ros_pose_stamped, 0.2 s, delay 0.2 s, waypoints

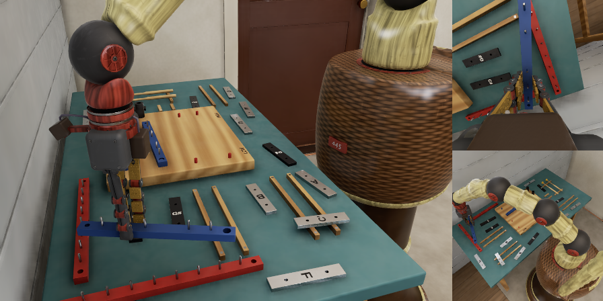R 776 91 92, 0 0 -100, 58 82 0, 21. Base. Camera 908 618 488, -46 -76 -46, -85 52 -1
pose: {position: {x: 0.7763, y: 0.0906, z: 0.0916}, orientation: {x: -0.304, y: -0.953, z: -0.001, w: 0.001}}
gripper: {position: 0.0212}
base: {forward: 0.0000, left: 0.0000, turn_left: 0.000}

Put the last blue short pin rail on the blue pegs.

pose: {position: {x: 0.7451, y: -0.0096, z: 0.1009}, orientation: {x: -0.440, y: -0.898, z: 0.002, w: 0.001}}
gripper: {position: 0.0125}
base: {forward: 0.0001, left: 0.0002, turn_left: 0.000}
